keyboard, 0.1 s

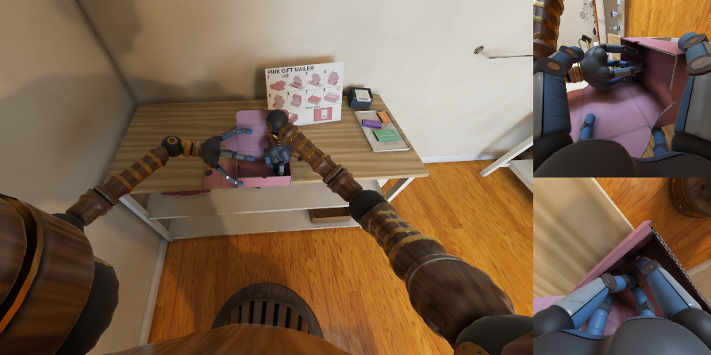R 68 774 595, 11 99 2, -99 11 -11, 0, tips 0 23 162, 32 5 189, -2 26 186, -32 3 190. L -92 672 580, 95 31 9, -15 67 -72, 195, tips 0 120 173, 95 0 181, 0 -103 179, -115 -7 174. Base. Head 8 55. Camera 1608, 0 82 57, 100 0 0

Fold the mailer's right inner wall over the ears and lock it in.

R> middle 0 -1 0 L> f2 thumb 0 2 0 index 3 0 0 middle 0 -1 0 ring -3 -1 -1
